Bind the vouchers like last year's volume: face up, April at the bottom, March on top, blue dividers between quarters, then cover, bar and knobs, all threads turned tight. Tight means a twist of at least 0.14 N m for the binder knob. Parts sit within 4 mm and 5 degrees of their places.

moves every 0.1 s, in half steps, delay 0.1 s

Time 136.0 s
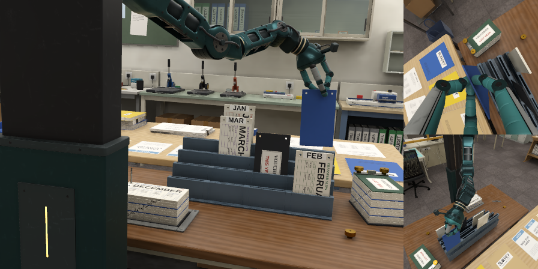C511 R595523583547588495415544472000t500494651i509505652m495503651e502492541

R407434483480504472500
R386452476475504466500
R374478468473504463500
R372500465470502463500
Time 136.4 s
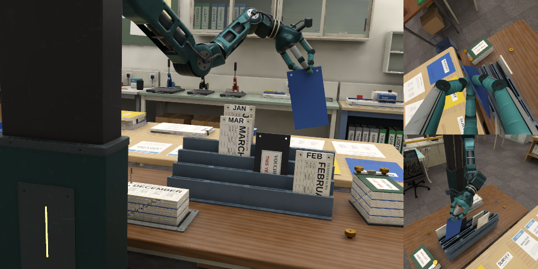C511 R578508579564576484424557467000t500494651i509505652m495503651e488507541

R375520462470498465500
R376534461469494468500
R381544460469492474500
R382552462467488478500
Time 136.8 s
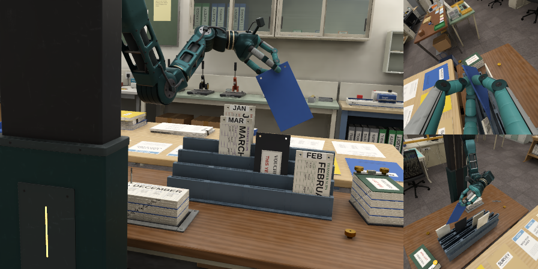C511 R551510571581552472441566453000t500494651i509505652m495503651e465525530

R385558462467486481500
R387562462466484484500
R387564462466482486500
R389568461467482488500
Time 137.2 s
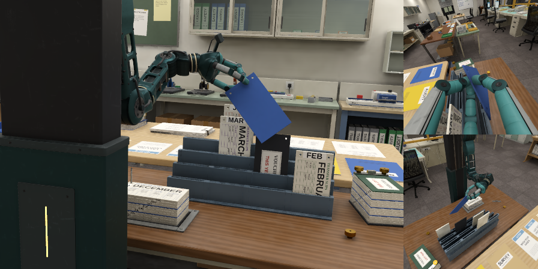C511 R527521563590533471456560433000t500494651i509505652m495503651e448535509

R390570462466480489500
R393570463464480490500
R393572463464480490500
R393574463464478490500
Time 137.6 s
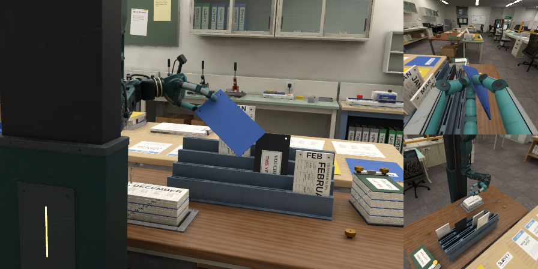C511 R503534555596519478472543414000t500494651i509505652m495503651e443536486

R394574464462478492500
R394574464461478493500
R396576466459478494500
R396578466458478493500
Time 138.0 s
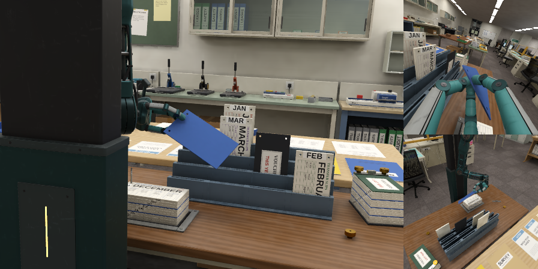C511 R480549547599509491490520403000t500494651i509505652m495503651e452534478

R398576469457478491500
R402574471455478492500
R413570478454480494500
R428562484455482495500
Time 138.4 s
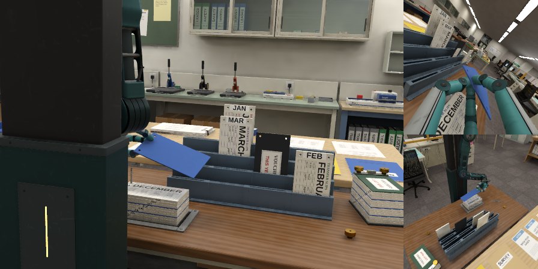C511 R459565541600502507508489401000t500494651i509505652m495503651e454535487

R450556492461486496500
R469552499468490498500
R485548504476494499500
R493544503486496501500
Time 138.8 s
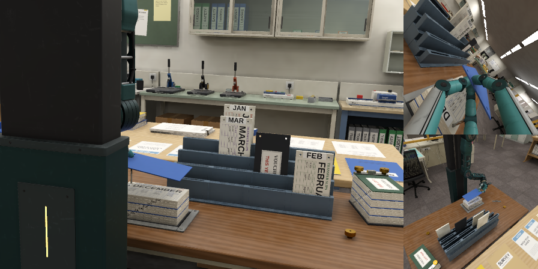C511 R447577539598502518517461410000t500494651i509505652m495503651e447536493

R498530501493498501500
R500512500
hold
R500500500
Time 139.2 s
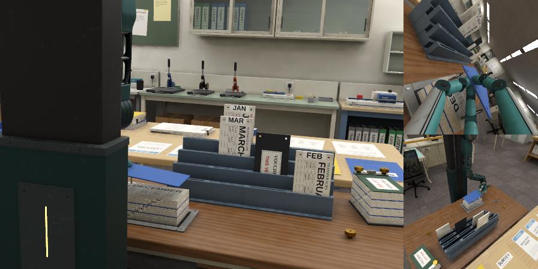C511 R446583540598503520519454413000t500494651i509505652m495503651e444536494

hold
R498502501
R498506504
R498510504
R498510501498500501500
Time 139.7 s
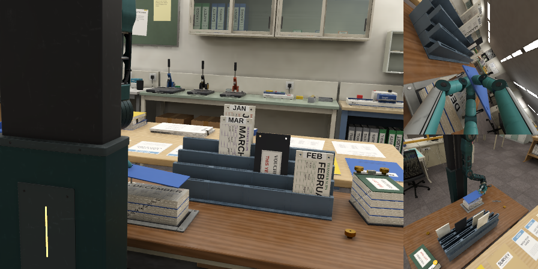C511 R446584540598503520519455413000t500494651i509505652m495503651e444536494

R500510500500500503500
R500508500501498507500
R500506500
R500502500501500504500
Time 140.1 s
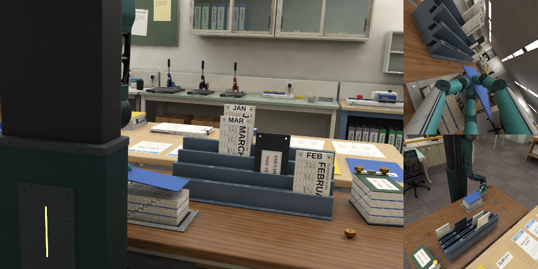C511 R446586540598506520521455413000t500494651i509505652m495503651e443536494

hold
R500500500
hold
R500508500501500502500
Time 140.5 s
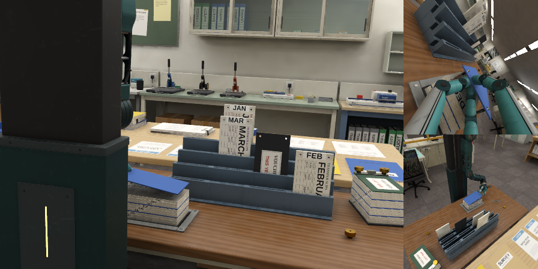C511 R446587540598507520521456413000t500494651i509505652m495503651e444536494

R500522500502500506500
R500524500502500509500
R500514500502500512500
R502506499502500509500
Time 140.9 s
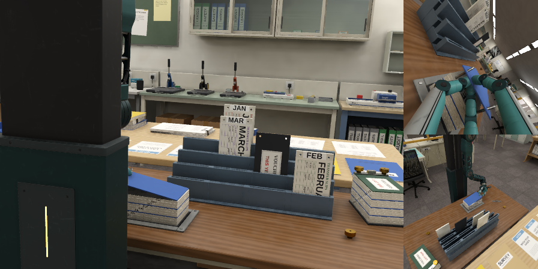C511 R446590540597511520523458412000t500494651i509505652m495503651e443536494

hold
R500504500501500502500
Rm526485478
hold
R494504502501500502500t500517489i475486481m523487482
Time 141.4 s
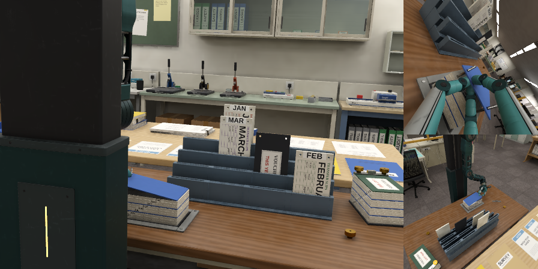C511 R446591540597514520525459412000t500494651i509505652m495503651e444536494

R481502505503500503500t500504495i489493491m508495492
R464492513505500506500t500491500i503502499m493504500
R446478523508502509500t500487501i507504500m488507501
R452458533513508513500i508505501m488507502
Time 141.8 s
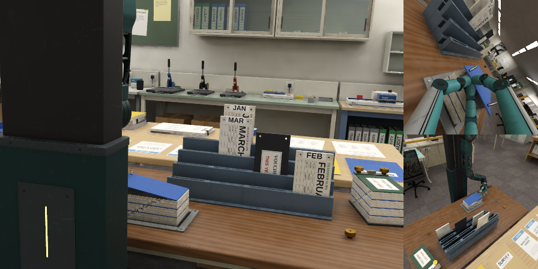C511 R442590542596517520526462411004t500489650i510506651m492504650e442536495

R475440546519516518500
R510428554528522521500i503502501m497502501
R544424557533528522500
R568424559536530522500
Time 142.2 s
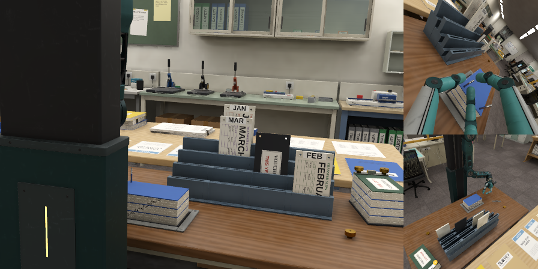C511 R439577552595529511517480404024t500480652i518510653m482510653e440536496

R579426557538530521500
R585428555538532518500
R592430554537532517500
R598430555538532518500
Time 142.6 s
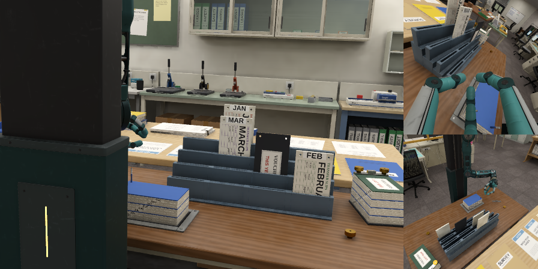C511 R456562564590543497494508401023t500480652i518510653m483510653e443536495

R602432554536532520500
R605434554536532520500
R607434553536532520500
R607434553535532518500
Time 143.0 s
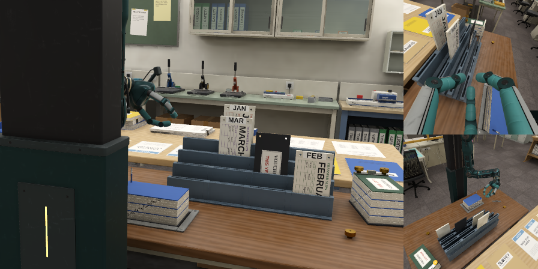C511 R478548575581558489466530411023t500480652i518510653m483510653e441536501

R609436553535532518500
R612438553535532521500
R614440552535532521500
R615446551535532521500
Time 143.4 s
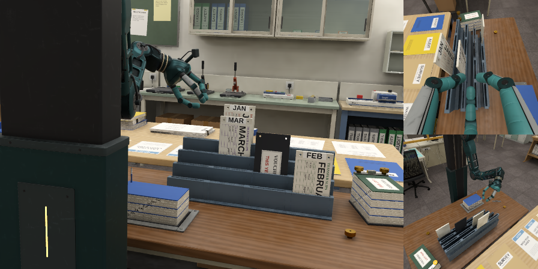C511 R501535585567573487441543432023t500480652i518510653m483510653e444532520

R618454551535532521500
R614472549533532522500
R607494547530530522500
R584522538525522516500
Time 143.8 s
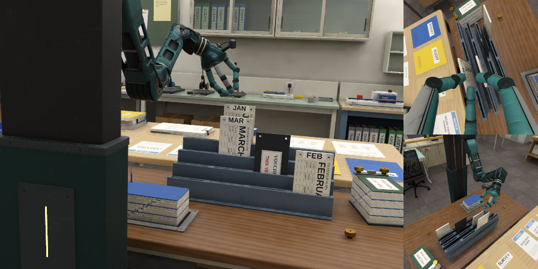C511 R525527596552585492420545460023t500480652i518510653m483510653e459522539

R553548524518514509500
R524560511509506505500
R507552505
R498542501
